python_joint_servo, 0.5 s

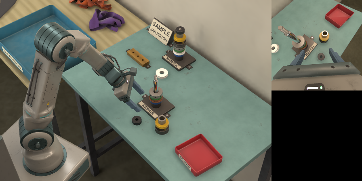R joints 42 15 36 137 -81 38 -54, 443 -174 117, 25 -53 -81, -91 -42 -1, 84. Torso joints 516. Camera -535 -871 1455, 55 40 -73, 55 -83 -4
arm.servo_j([0.741, 0.265, 0.622, 2.383, -1.409, 0.660, -0.945])
arm.gripper.move(0.084)
torso.move(0.516)

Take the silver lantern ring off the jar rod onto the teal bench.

arm.servo_j([0.696, 0.455, 0.631, 2.141, -1.400, 0.755, -1.059])
